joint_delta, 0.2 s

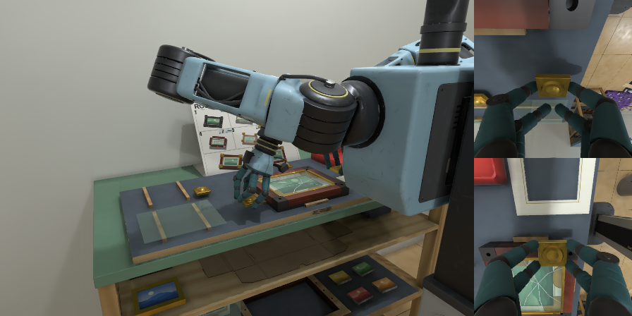R joints 123 33 -126 123 -74 62 77, 373 -104 92, 0 0 -100, -100 0 0, 38, tips 18 -28 130, 19 27 130, -19 27 131, -19 -28 130. L joints 112 44 -125 129 87 -92 81, 349 239 68, -1 44 -90, -100 0 1, 38, tips 18 27 130, 19 -28 131, -19 -10 127, -19 11 127. Torso joints 680. Base. Camera -309 548 416, 87 -38 -31, -41 -91 -2

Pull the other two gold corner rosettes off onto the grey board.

R500500500500500500500485t500512497i500480493m500479493r500522493 L490490495497488505512485t500488497i500519495m500501499r500499500 B500500500
